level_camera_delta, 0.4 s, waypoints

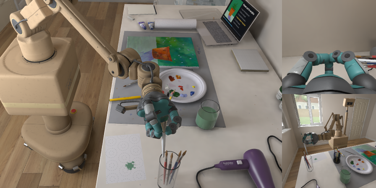R 57 486 370, 12 3 -99, 55 83 9, 4, tips 0 -8 108, 9 5 110, -16 9 113. Camera 788, 1 69 72, 100 -1 0

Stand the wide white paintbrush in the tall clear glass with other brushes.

R505563504500500500496t500503497i495497495m507496494
